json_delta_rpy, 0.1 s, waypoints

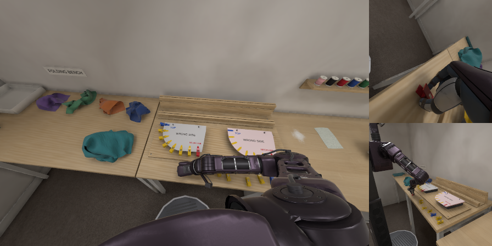R 297 -50 6, 26 -1 -97, 6 100 1, 10, tips 13 23 105, 13 55 106, 5 36 62, -8 34 55, -18 33 50. Base. Head -12 53. Camera 122 -18 672, 58 -12 -80, -21 -98 0

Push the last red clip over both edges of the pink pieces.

{"arm": {"position": {"x": -0.2, "y": 0.1, "z": -0.8}, "rotation": {"roll": -0.6, "pitch": 0.1, "yaw": 0.0}, "grip": 0.00, "thumb": {"thumb_x": -0.2, "thumb_y": 5.8, "thumb_z": 0.0}, "index": {"index_x": -0.1, "index_y": -7.1, "index_z": 0.1}, "middle": {"middle_x": -0.3, "middle_y": 0.1, "middle_z": -0.3}, "ring": {"ring_x": 0.0, "ring_y": 0.0, "ring_z": 0.1}, "little": {"little_x": 0.1, "little_y": 0.1, "little_z": 0.0}}, "base": {"forward": 0.0, "left": 0.1, "turn_left": 0.0}, "head": {"pan": 0.1, "tilt": 0.0}}
